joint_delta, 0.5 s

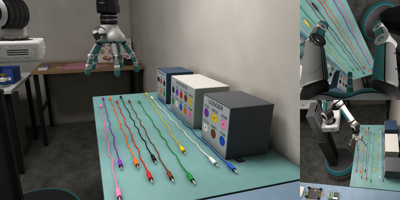R joints 41 18 119 0 43 -131, 399 -294 256, 0 0 -100, 0 100 0, 158, tips 0 -90 147, 85 -28 147, 53 73 147, -53 73 147, -85 -28 147. Torso joints 787. Base. Camera 235 -1131 393, 33 90 -29, 94 -35 -1

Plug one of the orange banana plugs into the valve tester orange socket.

R500494499500507500500 T449
